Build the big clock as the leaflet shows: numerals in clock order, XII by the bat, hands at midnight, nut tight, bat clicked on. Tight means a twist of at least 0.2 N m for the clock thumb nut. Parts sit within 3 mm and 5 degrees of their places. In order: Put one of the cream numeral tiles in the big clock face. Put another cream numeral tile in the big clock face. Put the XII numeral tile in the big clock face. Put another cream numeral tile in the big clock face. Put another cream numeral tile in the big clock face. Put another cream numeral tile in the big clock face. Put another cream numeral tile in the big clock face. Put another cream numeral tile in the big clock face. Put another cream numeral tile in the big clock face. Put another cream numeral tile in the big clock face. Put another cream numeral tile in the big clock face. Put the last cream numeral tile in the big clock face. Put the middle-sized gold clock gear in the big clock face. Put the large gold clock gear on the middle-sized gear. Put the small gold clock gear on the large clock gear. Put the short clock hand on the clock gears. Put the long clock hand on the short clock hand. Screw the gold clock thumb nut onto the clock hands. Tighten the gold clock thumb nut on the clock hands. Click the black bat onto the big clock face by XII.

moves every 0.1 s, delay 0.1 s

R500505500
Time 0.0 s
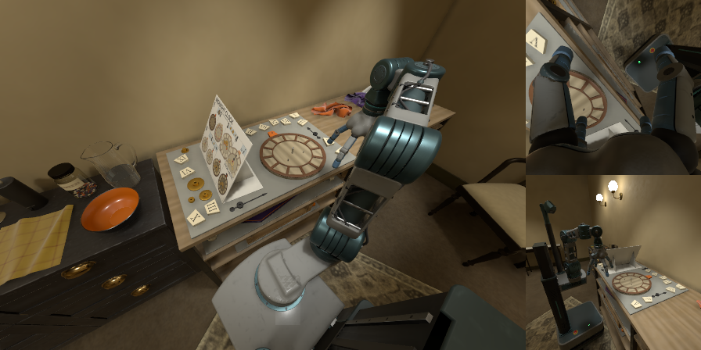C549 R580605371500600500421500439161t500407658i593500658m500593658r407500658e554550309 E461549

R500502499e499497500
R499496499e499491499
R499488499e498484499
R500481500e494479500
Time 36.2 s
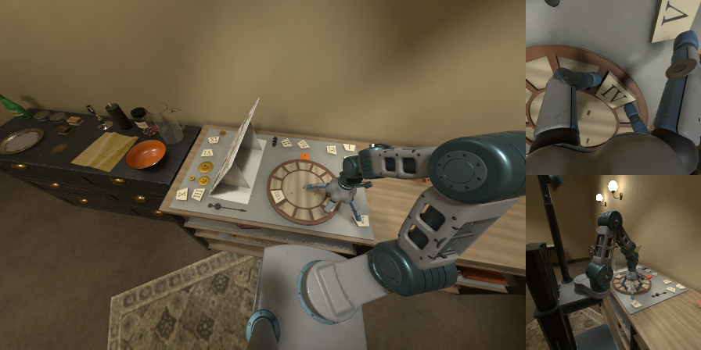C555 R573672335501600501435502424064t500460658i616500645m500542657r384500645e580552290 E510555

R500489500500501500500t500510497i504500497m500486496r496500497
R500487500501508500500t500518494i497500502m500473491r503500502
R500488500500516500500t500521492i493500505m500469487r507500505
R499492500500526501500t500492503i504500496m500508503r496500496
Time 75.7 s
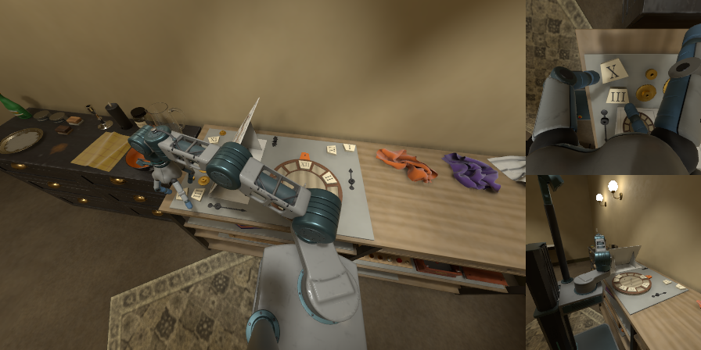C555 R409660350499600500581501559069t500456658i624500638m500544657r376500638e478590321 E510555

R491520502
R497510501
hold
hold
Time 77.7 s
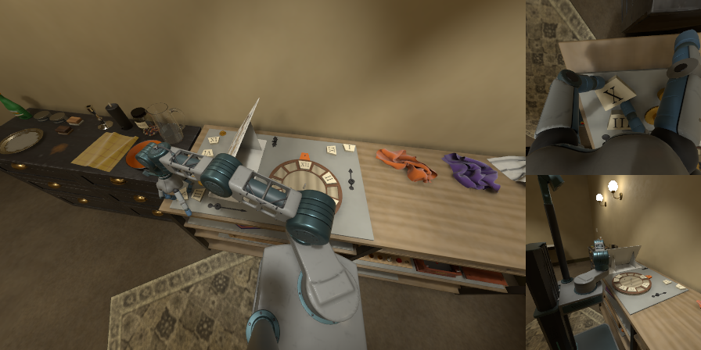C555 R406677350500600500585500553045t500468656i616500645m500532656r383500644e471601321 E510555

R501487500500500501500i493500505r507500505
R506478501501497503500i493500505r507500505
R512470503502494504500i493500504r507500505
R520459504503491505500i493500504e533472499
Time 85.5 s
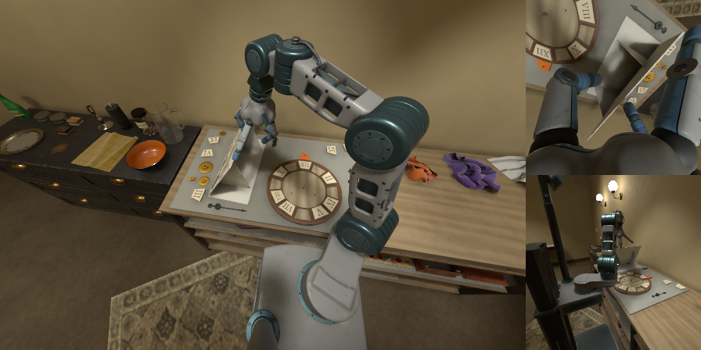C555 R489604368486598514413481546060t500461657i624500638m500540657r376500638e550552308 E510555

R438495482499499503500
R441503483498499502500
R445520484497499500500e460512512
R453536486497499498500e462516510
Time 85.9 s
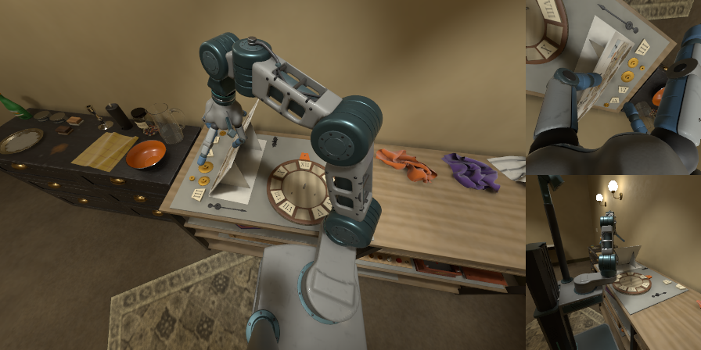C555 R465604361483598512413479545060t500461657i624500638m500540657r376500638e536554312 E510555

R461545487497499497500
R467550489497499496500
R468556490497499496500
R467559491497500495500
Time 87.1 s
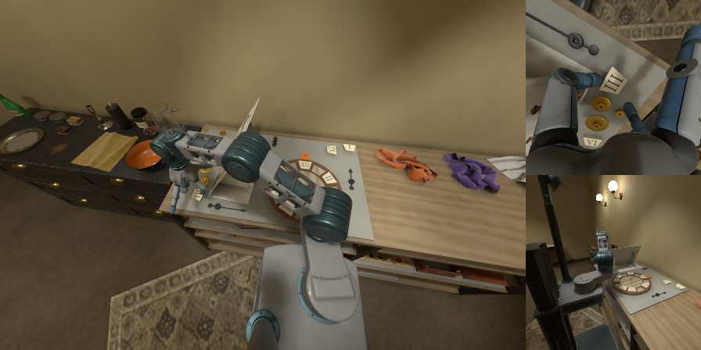C555 R425664349500600500411501545060t500461657i624500638m500540657r376500638e490582321 E510555

R498508499
hold
hold
hold
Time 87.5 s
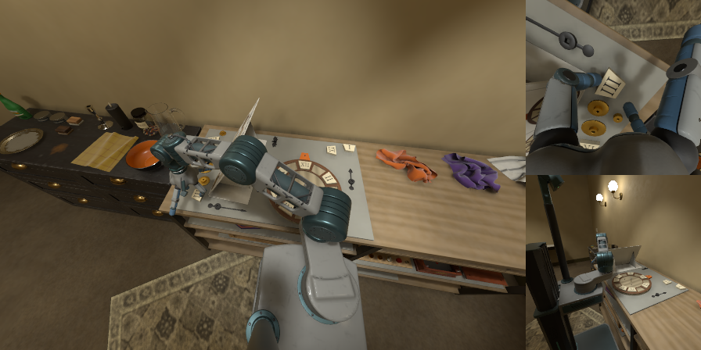C555 R423667349500600500411500545060t500461657i624500638m500540657r376500638e487585321 E510555

R501514500
R502526499
R502526500
R501517500t500506500m500495500
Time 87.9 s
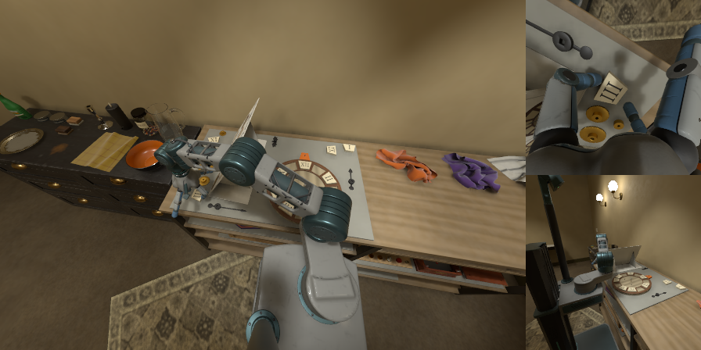C555 R424674348501600500411501545060t500461657i624500638m500540657r376500638e487587321 E510555

R501509500t500512500m500489500
R500504500m500489500
Rt500503499m500495499r501500501
R500500500t500503498i496500503m500493497r504500504
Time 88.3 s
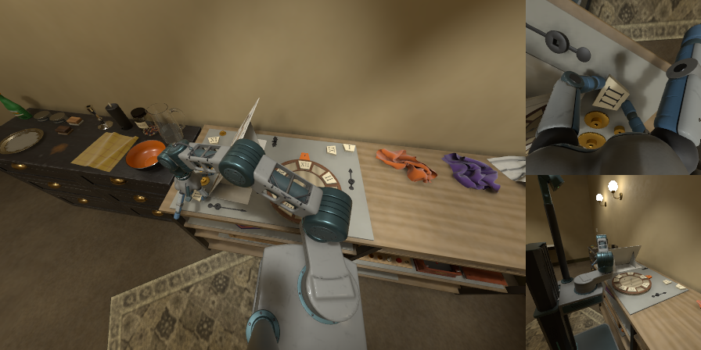C555 R424676349500600500411500545047t500469658i624500638m500534658r376500638e486588322 E510555

R500495500i493500506r507500506
R501487500t500507498m500490497r507500506
R505477500i493500505r507500506
R510469500i493500505r506500505
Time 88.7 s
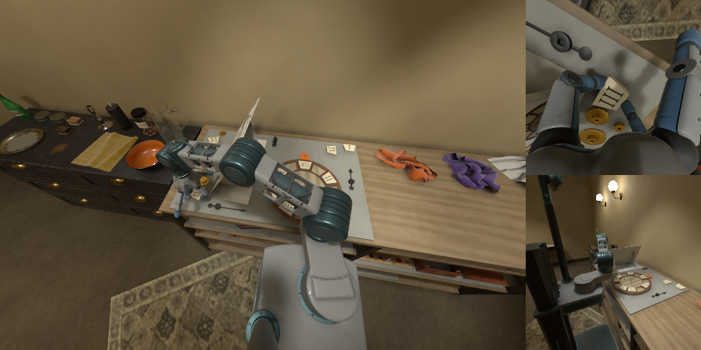C555 R424673349500600500411500545046t500469657i618500644m500533657r383500644e487587321 E510555

R516458500500499501500i493500505
R521451500501499501500i493500505
R526447500501500502500i493500505e535472493
R528445500501500503500e539471492
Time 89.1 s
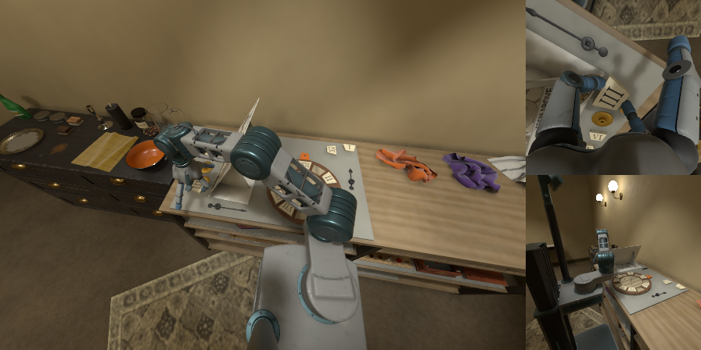C555 R430657349499600501410498544046t500469657i610500649m500533658r388500648e495577320 E510555

R531443501502500504500e541470490
R532443500502500504500
R532443500502500504500i501500499
R532443500502500505500
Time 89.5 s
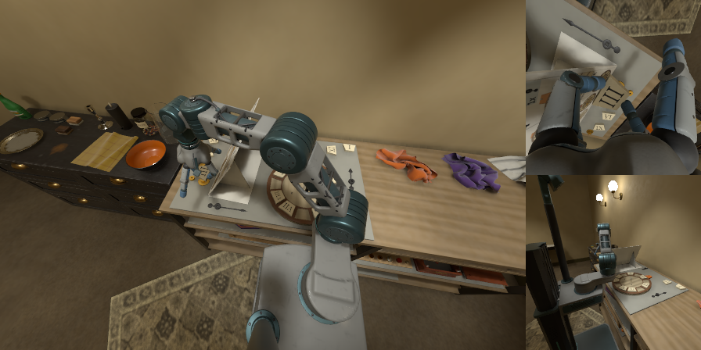C555 R444630349492600504411491544046t500469657i605500652m500533658r388500648e512565315 E510555

R532446500503500505500
R533450500503500504500i498500501
R540459501503500503500
R549469501503500502500i497500502
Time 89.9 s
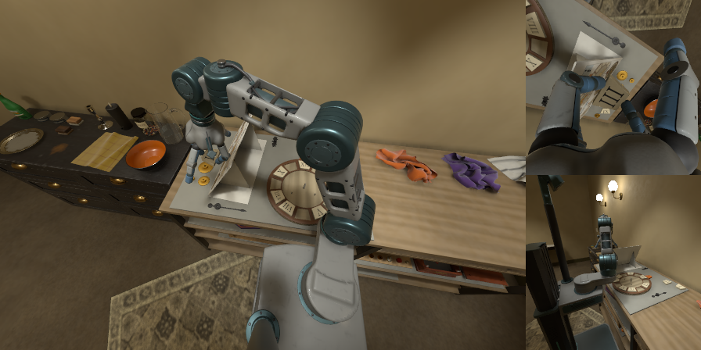C555 R455610349485599508412483544046t500469657i606500652m500533658r388500648e528556310 E510555

R558485500502500501500
R562500499501499499500
R561514500500499497500
R559523501499500495500
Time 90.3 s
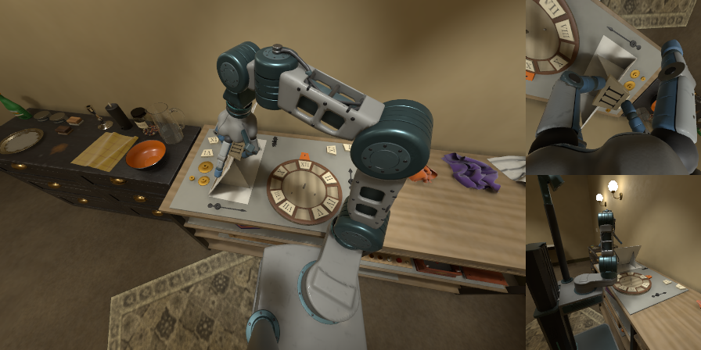C555 R478603349483598512412479543046t500469657i603500653m500533658r388500648e549550302 E510555

R555529501498500494500
R552533501497500494500
R551535501496500494500
R552535501496500494500
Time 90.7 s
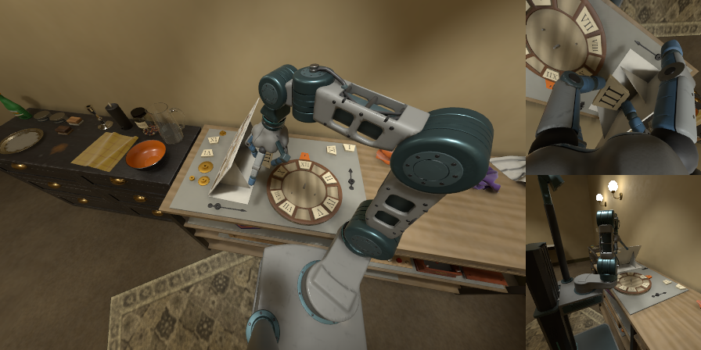C555 R504616349491599509410488543046t500469657i603500653m500533658r388500648e562548295 E510555

R552534501496500495500
R552535501496500495500
R551535501496500496500
R551535501497500497500
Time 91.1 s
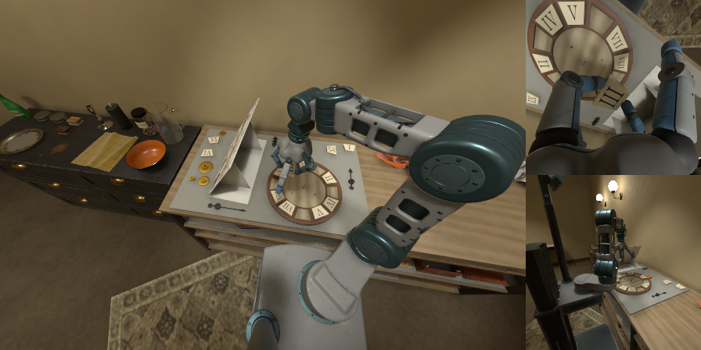C555 R526630349497600503410496543046t500469657i603500653m500533658r388500648e569548291 E510555

R552534501498500498500
R552534501
R552535500500500499500
R552535500
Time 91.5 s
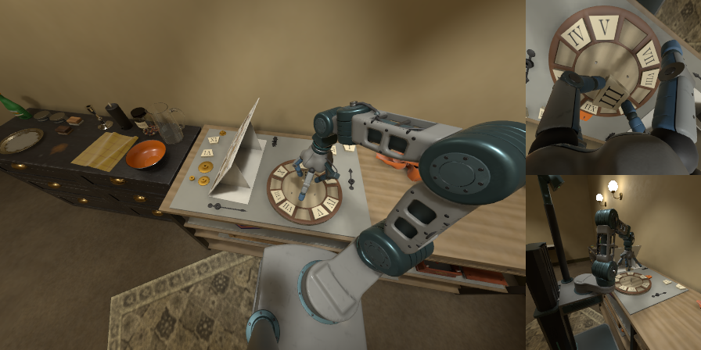C555 R548644349499600500409499542046t500469657i603500653m500533658r388500648e573549289 E510555

R552535501e513506502
R551534501e514508505
R546530500
R539526500
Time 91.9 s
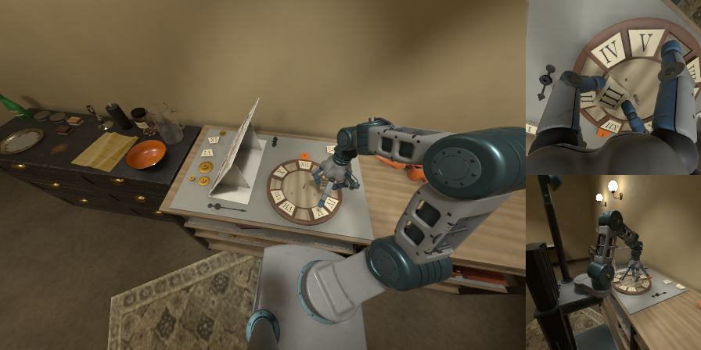C555 R569659349500600500409500542046t500469657i603500653m500533658r388500648e578552292 E510555

R527523501
R517519500
R508512500
hold
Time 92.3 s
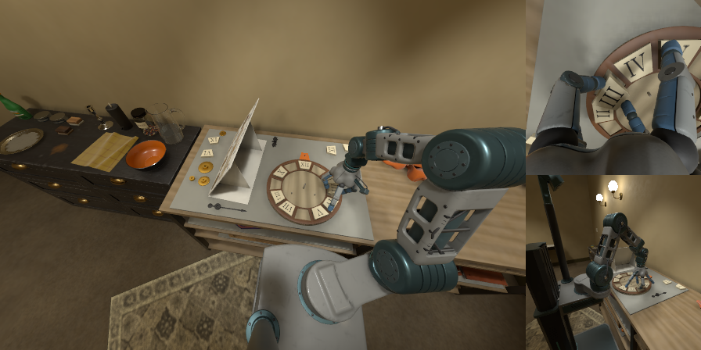C555 R580667349500600500409500542046t500469657i603500653m500533658r388500648e582554295 E510555

hold
hold
hold
R500506500500498500500
R500511500501497500500
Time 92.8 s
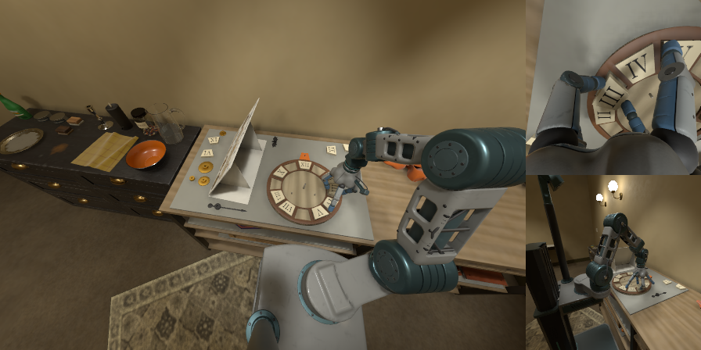C555 R580668349500600500409500543046t500469657i603500653m500533658r388500648e582555296 E510555

R500513501
R500511501501499500500
R500507500
R500504500t500504499i501500499m500492497
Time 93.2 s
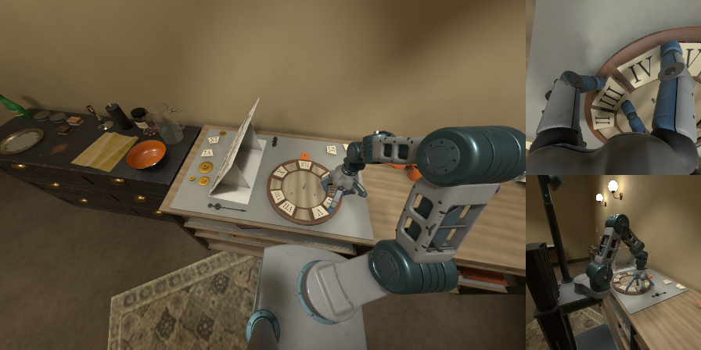C555 R580672349500600501408499540046t500469657i603500653m500533658r388500648e582556298 E510555

Rt500501499i500500499m500497499
Rt500499500i499500500m500501500
Rt500497500i500500501m500503500
Rt500495500m500505500
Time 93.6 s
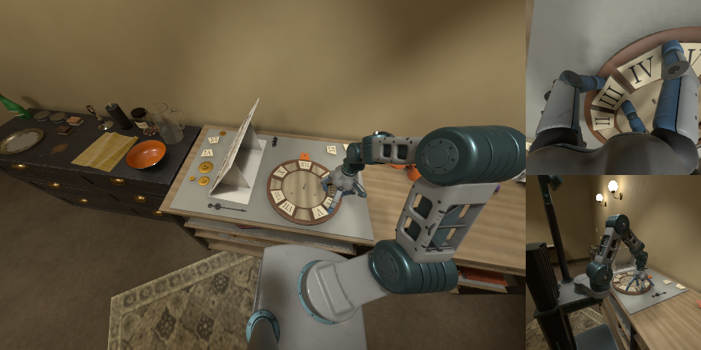C555 R580673349500600501408499540048t500468657i603500653m500534658r388500648e582556299 E510555

hold
Ri502500499m500502500
Rt500498500i501500499
Ri502500498
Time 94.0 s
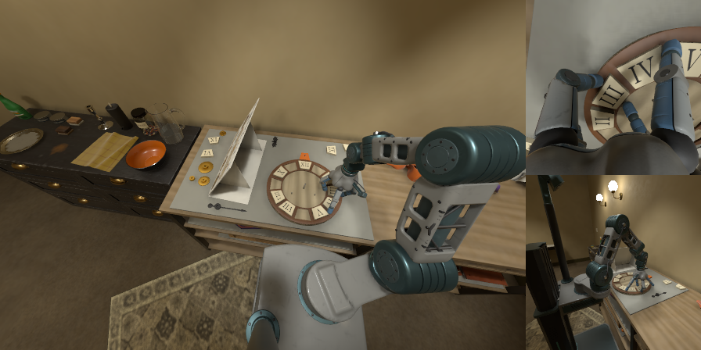C555 R580673349500600501408499540056t500464657i604500653m500538658r388500648e582556299 E510555

Ri500500499
Ri498500501
hold
hold
R500495500t500497501i509500494m500501500r494500496
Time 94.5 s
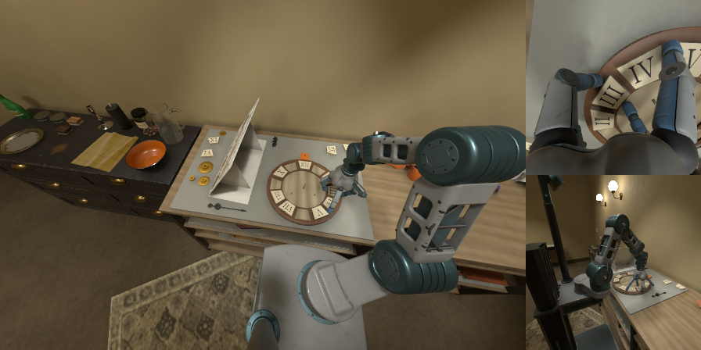C555 R580673349500600501408499540057t500463657i604500653m500538658r388500648e582556299 E510555

R501489502i513500491r493500495
R503487512t500498500i513500491
R505490525i512500491r494500495
R508494540i509500493r495500495
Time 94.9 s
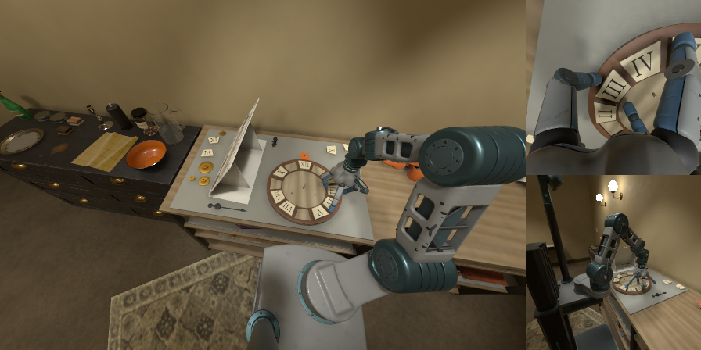C555 R581668353500600502408499540060t500460658i616500645m500539658r382500643e582555298 E510555

R510498550r495500495
R512500556i503500497
R512500558500501499500t500501500
R512499559
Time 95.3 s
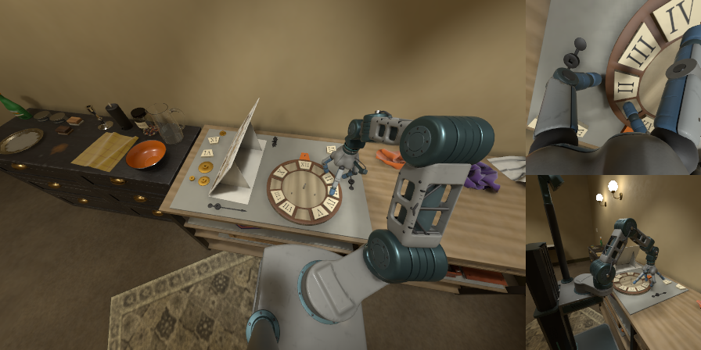C555 R585666370499600501408499540060t500460657i623500639m500539658r377500639e583560311 E510555

R512499559i501500499e501528541
R512500559500500500500
R513500557
R511500553
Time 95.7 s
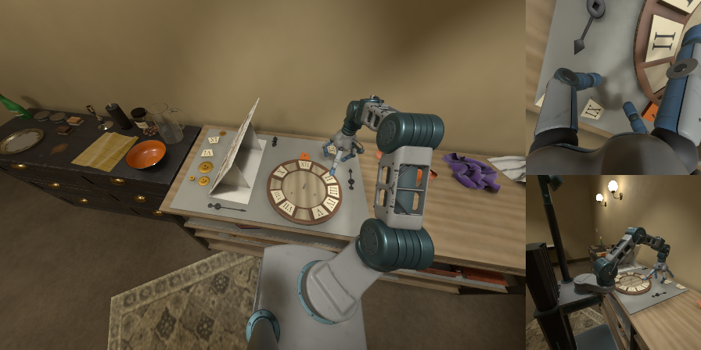C555 R590665398499600499408500540059t500461657i624500638m500539658r376500638e583572330 E510555

R509501545
R506504533
R504507522501501499500
R502506511
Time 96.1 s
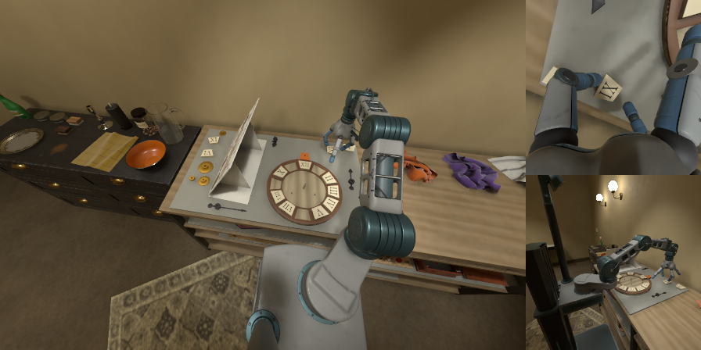C555 R594666414499600499408500540059t500461657i624500638m500539658r376500638e582585344 E510555

R501503504
hold
hold
hold
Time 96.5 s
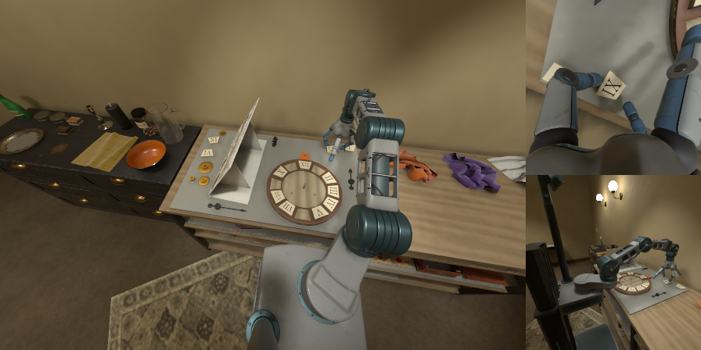C555 R595667416500600500409500541059t500461657i624500638m500539658r376500638e582588347 E510555

R499513501
R499525502
R499526501
R500518501t500506500m500493500
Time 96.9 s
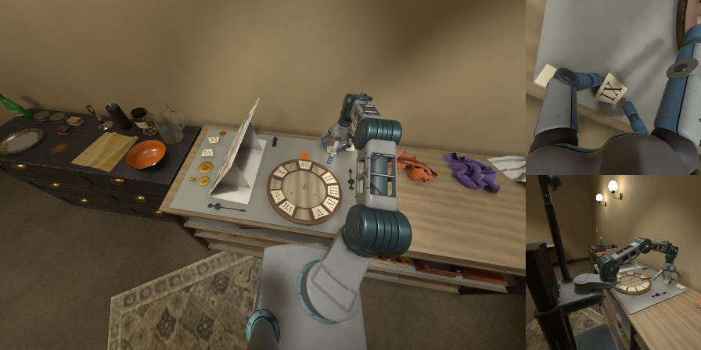C555 R594673416500600500409500541059t500461657i624500638m500539658r376500638e582590348 E510555

R500510499t500501500m500497499
Rt500504499i498500502m500492498r502500502
Rt500505500i500500499m500495500r499500500
Rt500504500
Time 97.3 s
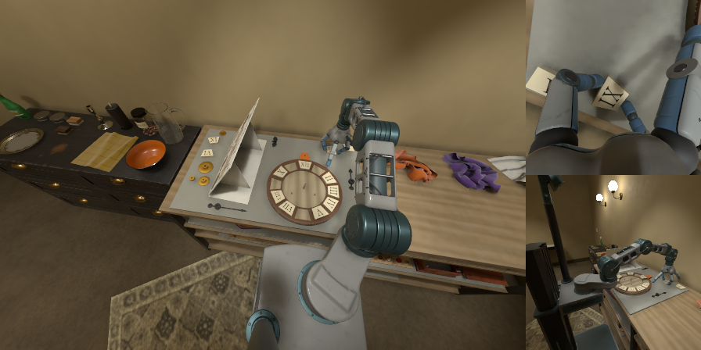C555 R594677416500600500409500541050t500465657i623500639m500533657r377500639e582592349 E510555

Rt500499500m500501500
Rt500502499i499500501m500495498r503500502
Rt500503498i495500505m500493497r506500505
R500500500t500505499i493500506m500492498r507500506
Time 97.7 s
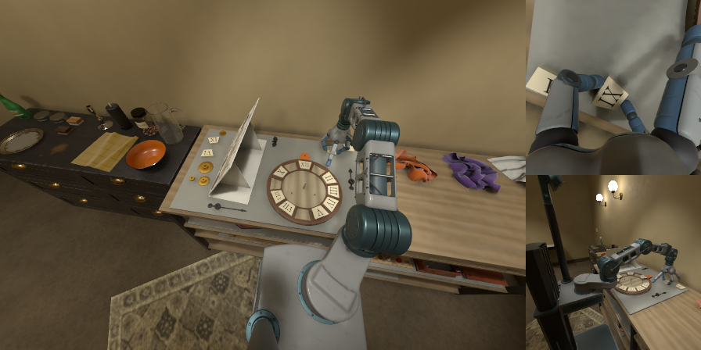C555 R594677416500600500409500541047t500466657i623500639m500532657r377500639e582592349 E510555

R500494500i493500506r507500505
R498488499500502500500i493500505r507500505
R492486495500509500500t500505499i494500505m500493498r507500505
R485487490500517500500i494500504r507500505
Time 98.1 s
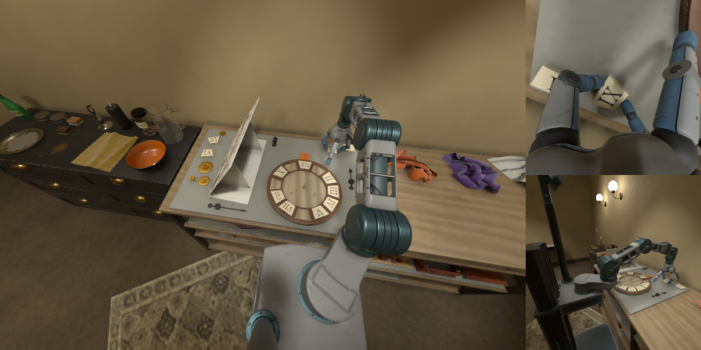C555 R594674416500600500409500542046t500467657i616500645m500532657r385500645e581590348 E510555

R477490484500527500500i494500504r506500504
R470492479500535500500i497500502r507500504e489474483
R465494477500539501500i496500502r507500504e488474481
R464494476500541501500e487475481
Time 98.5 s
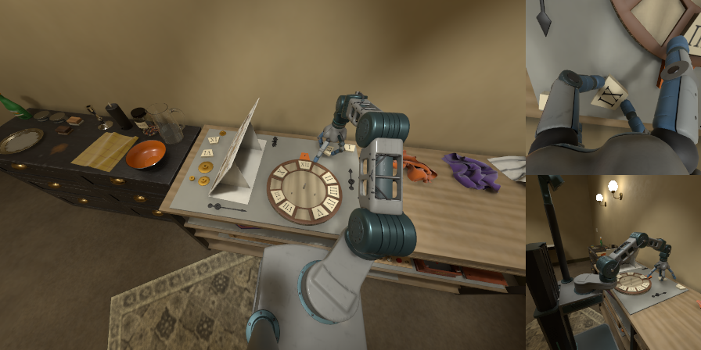C555 R583669409501600500435500576046t500467657i609500650m500532657r393500651e578581343 E510555

R464494475499541501500i496500502
R464495475499541501500i495500503
R464495476499541501500
R464495476499542500500
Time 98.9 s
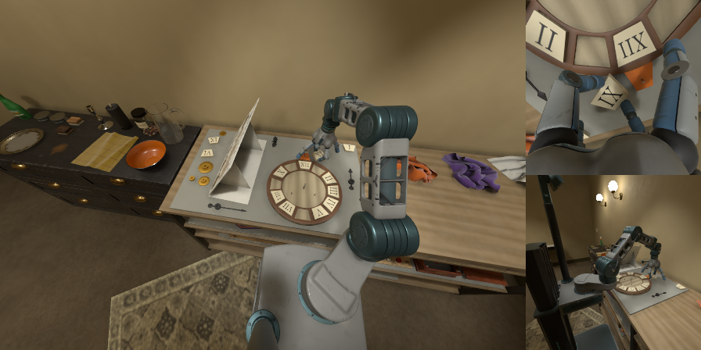C555 R570667400500600500482500598046t500467657i605500652m500532657r397500653e572571335 E510555

R464494476499542500500
R464495476500541501500
R464495476500541501500
R464495476499541501500
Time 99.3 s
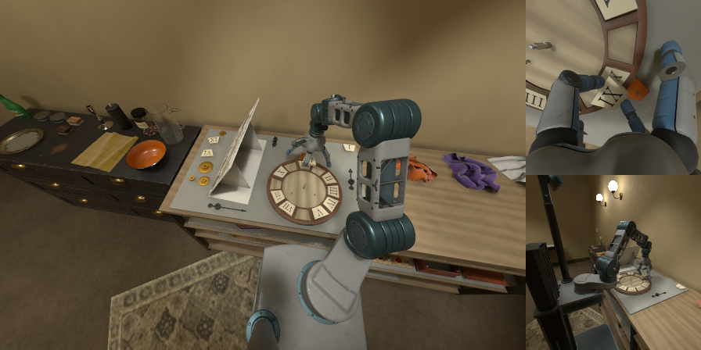C555 R555664391500600500541499591046t500467657i602500654m500532657r397500653e565564329 E510555

R464495476499541500500e487489484
R464496476499541500500
R465500475500542501500
R464504476500542501500
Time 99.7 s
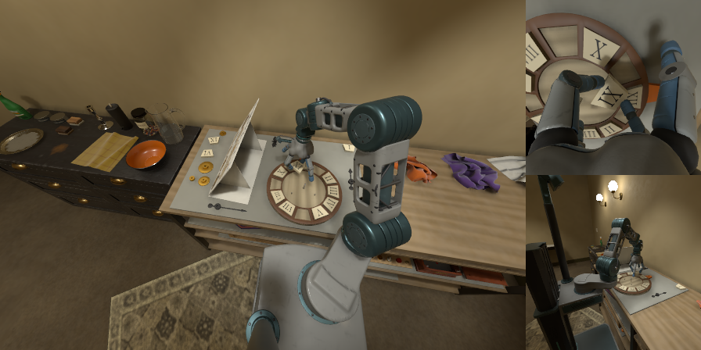C555 R538662379500600500589500545046t500467657i602500654m500532657r397500653e558559323 E510555

R464507476499541500500
R465508476499540500500
R468508479500537500500
R473507482500532501500
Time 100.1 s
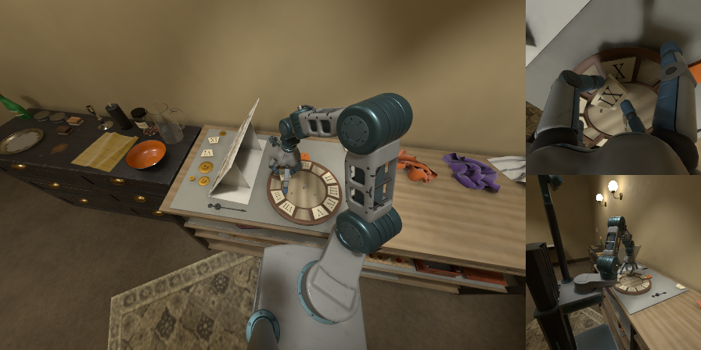C555 R525664371500600500600500495046t500467657i602500654m500532657r397500653e551556319 E510555

R481508487500523501500
R487510491500515500500
R494508495499507500500
hold
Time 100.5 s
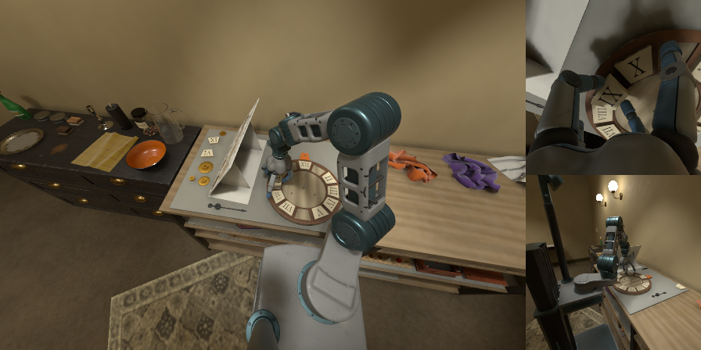C555 R515667364500600500591500458046t500467657i602500654m500532657r397500653e546556319 E510555

hold
hold
hold
R501507500499498501500
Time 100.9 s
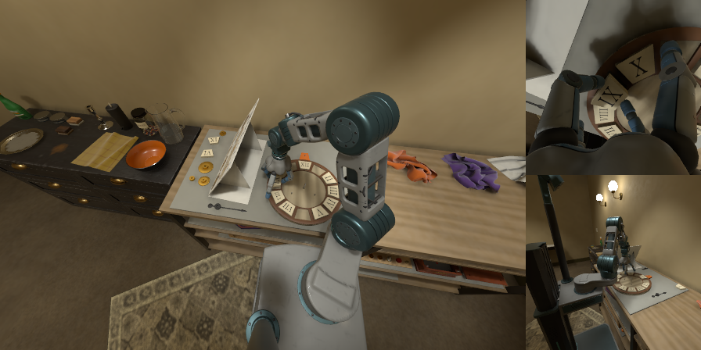C555 R515668364500600499591500458046t500467657i602500654m500532657r397500653e546556319 E510555

R501512500498496502500
R501513500
R501511500500498500500
R501508499500499500500
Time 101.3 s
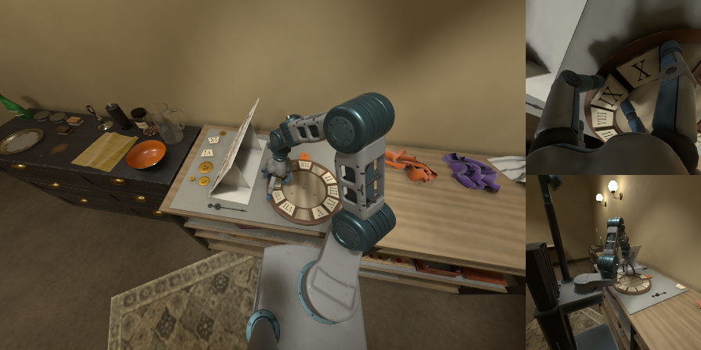C555 R516671364498600498592501462046t500467657i602500654m500532657r397500653e545558322 E510555

R500504500t500504499m500494498
Rt500501500m500498500
Rt500499500m500501500
Rt500497500m500504500
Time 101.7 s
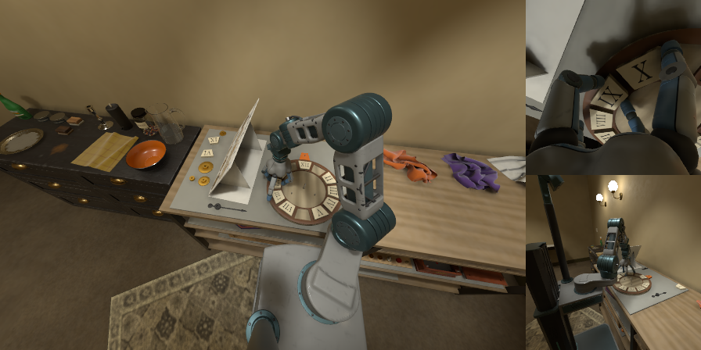C555 R516673364498600498593501462046t500467658i603500653m500532657r397500653e545558323 E510555

Rt500496500m500505500
hold
Rm500502500
Rt500498500
hold
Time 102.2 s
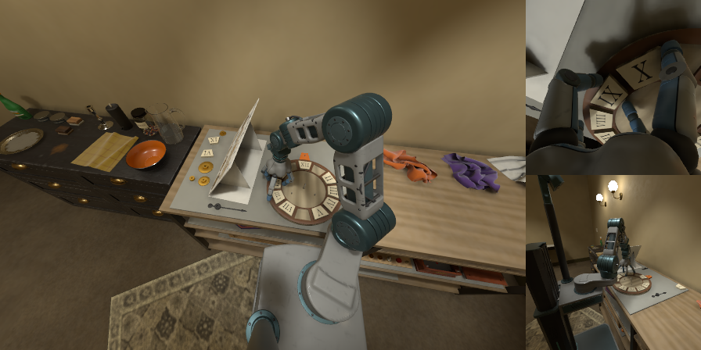C555 R516673364498600498593501462056t500462658i603500653m500536657r397500653e545558322 E510555

hold
Ri499500501
hold
Ri498500501
Ri499500500
R500498500m500501500
R500492500i499500500
R506486500500502500500
R517483500500504500500i509500495m500501500r491500495
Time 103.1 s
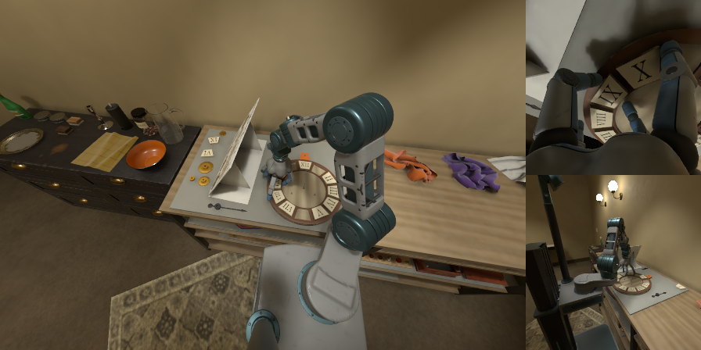C555 R516671364498600498593501462057t500461658i602500654m500537657r397500653e545558322 E510555

R532483500500507499500i516500490r487500492
R546483501501510499500i516500489m500501500r486500490
R554484501501513499500i512500491r487500490e535493478
R558484501500514499500i508500493r491500493
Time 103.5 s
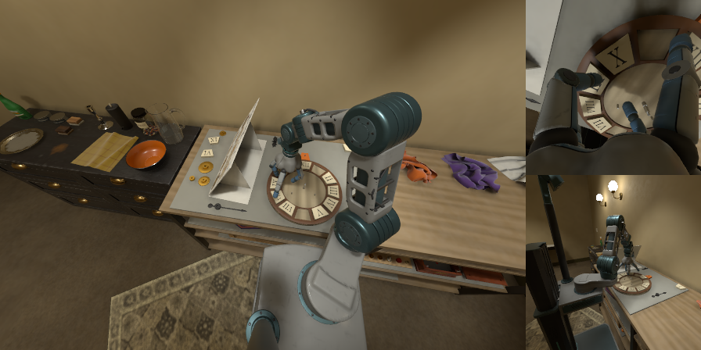C555 R528663364499600499589500454058t500461658i615500646m500538657r386500646e554554315 E510555

R556485501500513499500i506500495
R550487501500511499500r497500497
R540490501500509499500
R530493501500507499500
